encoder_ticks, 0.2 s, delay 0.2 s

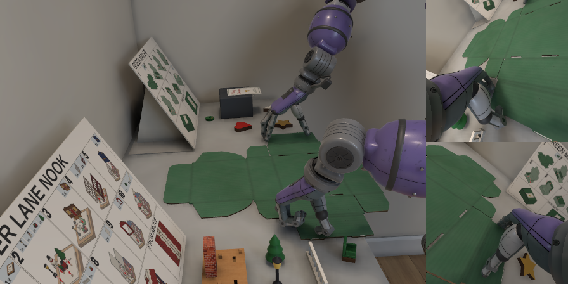R joints -56 130 44 106 36 -40 92, 517 -235 798, -7 0 -100, 100 -1 -7, 96, tips 15 -12 123, 21 106 124, 4 107 125, -13 107 122. L joints 62 35 -36 81 56 -69 -22, 556 206 780, -11 11 -99, -71 68 16, 28, tips 16 -17 106, 16 -76 107, 6 -44 74, -10 -40 66. Torso joints 421. Base. Camera 707 864 1273, 2 -92 -40, -100 1 -7
1408,3532,2546,3255,2456,1591,3092,96,15,-12,123,21,106,124,4,107,125,-13,107,122,2757,2450,1639,2975,2690,1261,1795,28,16,-17,106,16,-76,107,6,-44,74,-10,-40,66,421,0,0,2048

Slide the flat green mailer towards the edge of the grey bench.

1411,3533,2537,3260,2454,1592,3099,96,15,-12,123,21,106,124,4,106,126,-13,107,122,2758,2453,1638,2972,2705,1258,1770,28,16,-17,106,16,-76,108,6,-44,74,-10,-40,66,422,0,0,2048
